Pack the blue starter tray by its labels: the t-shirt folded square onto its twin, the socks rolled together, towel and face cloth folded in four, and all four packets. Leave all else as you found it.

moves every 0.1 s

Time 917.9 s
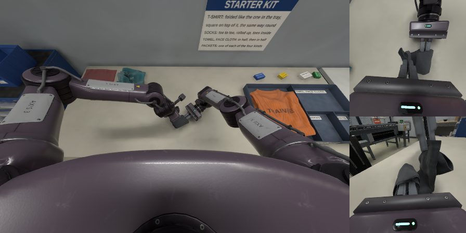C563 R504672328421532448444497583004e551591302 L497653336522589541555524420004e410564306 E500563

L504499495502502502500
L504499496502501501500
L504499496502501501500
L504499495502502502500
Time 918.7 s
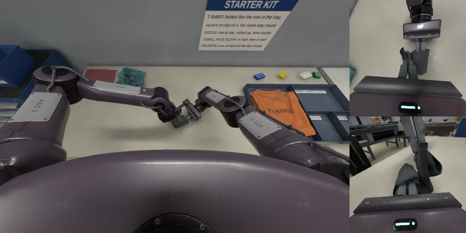C563 R504672328421532448444497583004e551591302 L500653333520587546550531419004e415565308 E500563

L503500495503501502500
L503500495503501502500
L503500495503502501500
L503500495503502501500
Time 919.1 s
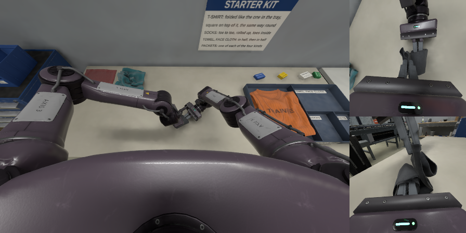C563 R504672328421532448444497583004e551591302 L501654332519585549547536419004e417566308 E500563

L503501496503501501500
L503501496502501502500
L503501495502501502500
L503501495503501501500
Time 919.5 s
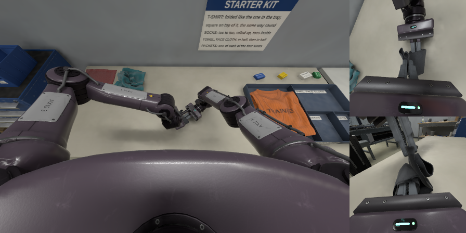C563 R504672328421532448444497583004e551591302 L503654330518584552545540420004e420567309 E500563

L503502495503501501500
L503502495503501502500
L503502495503501502500
L503501496502501501500
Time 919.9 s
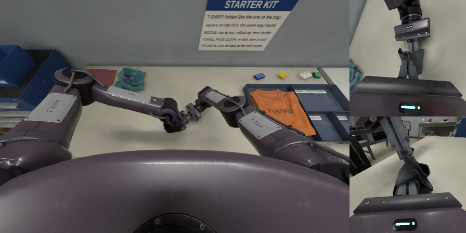C563 R504672328421532448444497583004e551591302 L504656328516582555543544421004e423569309 E500563

L503501496502502501500
L502502496503502501500
L502502495503501502500
L503502495503501502500
